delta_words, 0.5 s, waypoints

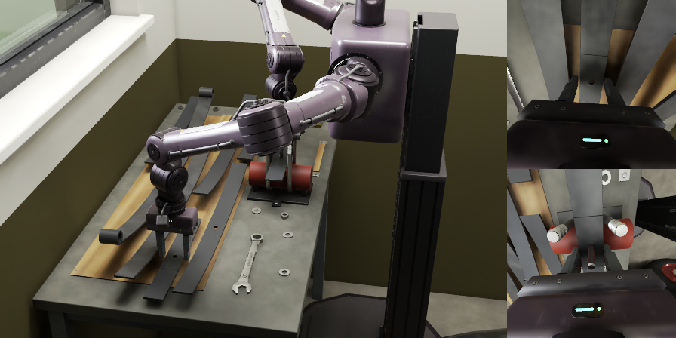R 67 877 1675, 1 100 3, 98 0 -19, 45. L -194 960 1349, 0 100 0, -98 0 20, 50. Base. Camera 988, 0 48 88, 100 1 0

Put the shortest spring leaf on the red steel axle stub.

R down 4 tipaway 0 open 11 L down 4 tipaway 0 close 40 B500500500
